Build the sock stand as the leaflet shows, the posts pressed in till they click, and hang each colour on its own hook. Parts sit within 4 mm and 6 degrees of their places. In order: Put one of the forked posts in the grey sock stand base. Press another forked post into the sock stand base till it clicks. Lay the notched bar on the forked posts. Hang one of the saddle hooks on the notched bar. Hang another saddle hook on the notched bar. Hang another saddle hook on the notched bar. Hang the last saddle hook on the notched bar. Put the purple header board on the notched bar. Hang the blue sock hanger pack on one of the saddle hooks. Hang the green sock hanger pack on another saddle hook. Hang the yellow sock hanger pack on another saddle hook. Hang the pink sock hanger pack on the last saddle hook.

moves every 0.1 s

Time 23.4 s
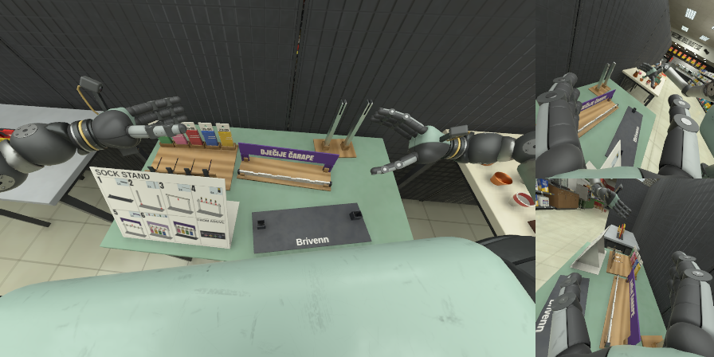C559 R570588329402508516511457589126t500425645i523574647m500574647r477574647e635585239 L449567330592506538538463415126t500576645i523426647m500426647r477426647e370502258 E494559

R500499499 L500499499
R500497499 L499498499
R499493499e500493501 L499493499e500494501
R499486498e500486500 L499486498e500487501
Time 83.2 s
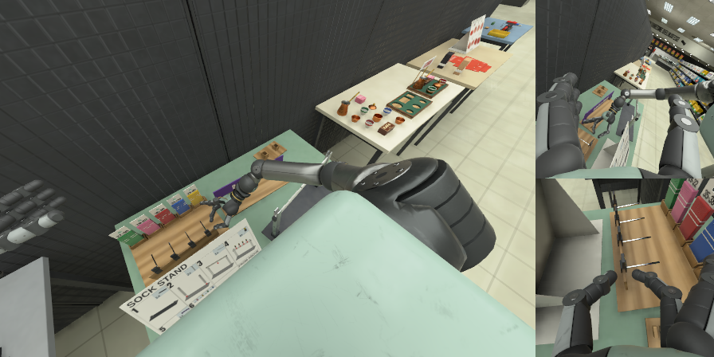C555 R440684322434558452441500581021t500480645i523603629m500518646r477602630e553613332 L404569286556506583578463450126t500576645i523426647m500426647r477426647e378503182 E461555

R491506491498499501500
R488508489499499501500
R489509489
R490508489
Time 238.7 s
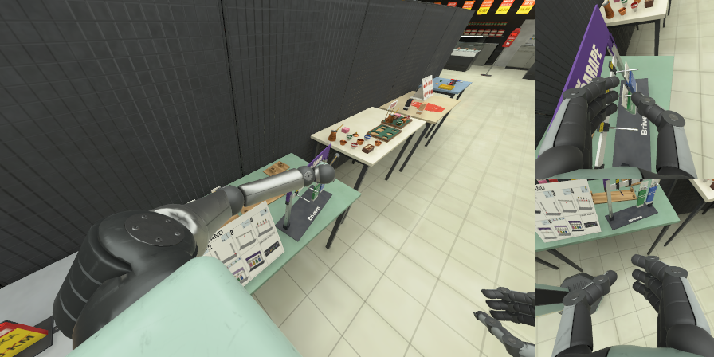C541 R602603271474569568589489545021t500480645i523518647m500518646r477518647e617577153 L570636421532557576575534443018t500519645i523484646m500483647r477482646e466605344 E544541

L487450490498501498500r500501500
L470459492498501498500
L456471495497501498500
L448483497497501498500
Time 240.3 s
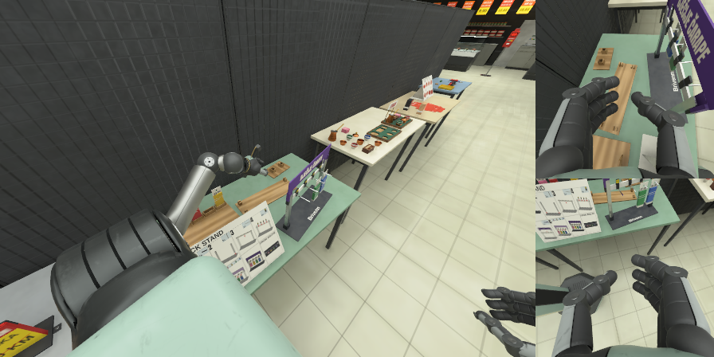C541 R603603272474569568589489545021t500480645i523518647m500518646r477518647e618577153 L488631419542561567575519436018t500519645i523483646m500483647r477483647e421622315 E544541

L449519502498501499500
L448520502498501499500
L450520502499500499500
L449521501499500498500
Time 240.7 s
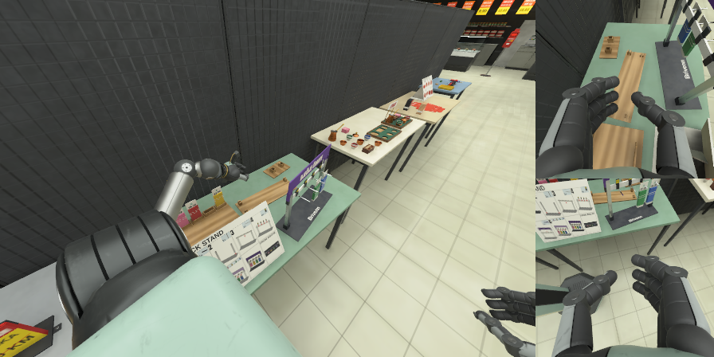C541 R603603272474569568589489545021t500480645i523518647m500518646r477518647e618577153 L466639420543562565574516435018t500519645i523483646m500483647r477483647e413621307 E544541

L449522501498500498500
L449523502498500499500
L450524503499500499500
L451524503499500499500
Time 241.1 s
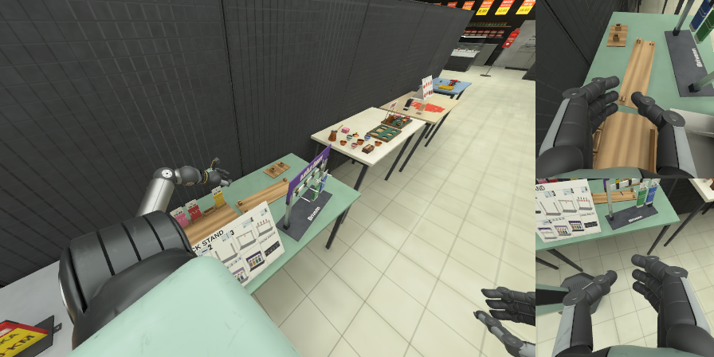C541 R603603272474569568589489545021t500480645i523518647m500518646r477518647e618577153 L444650422545563563574513434018t500519645i523483646m500483647r477483647e407619304 E544541

L451524502498500499500
L452524503
L454526504499501499500
L454527504499501499500
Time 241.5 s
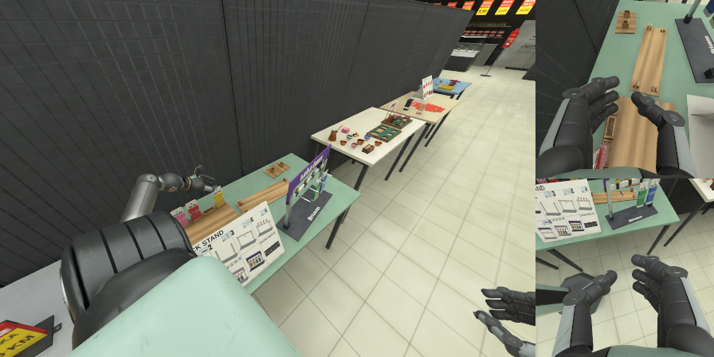C541 R603603272474569568589489545021t500480645i523518647m500518646r477518647e618577153 L423662424547563561573510433018t500519645i523483646m500483647r477483647e403613307 E544541

L463525505499500499500
L474523506
L484515504499499500500
L492506501
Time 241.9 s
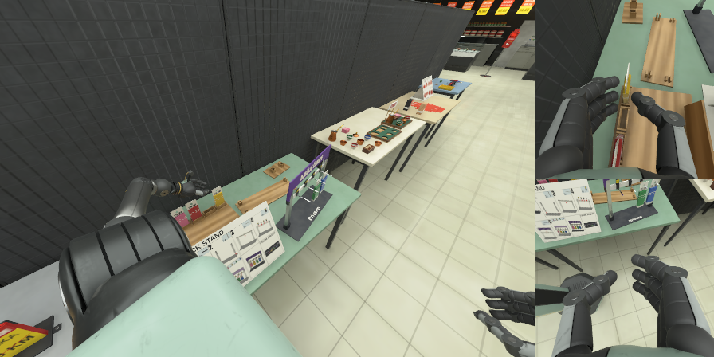C541 R603603272474569568589489545021t500480645i523518647m500518646r477518647e618577153 L411671426549563560573508432018t500519645i523483646m500483647r477483647e402606316 E544541

L498501500
hold
hold
hold
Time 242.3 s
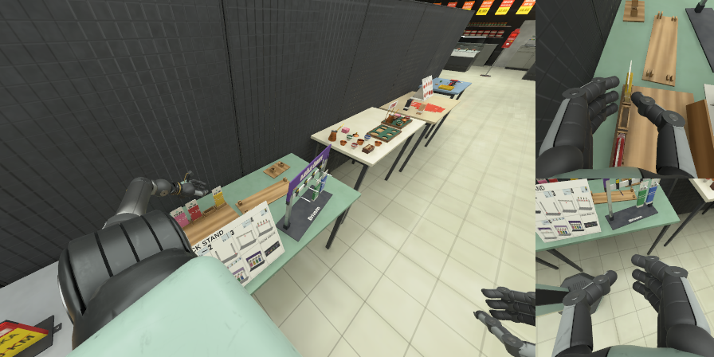C541 R603603272474569568589489545021t500480645i523518647m500518646r477518647e618577153 L411672427548564560574508433018t500519645i523483646m500483647r477483647e403605318 E544541

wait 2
L501499498
hold
L501498498
hold
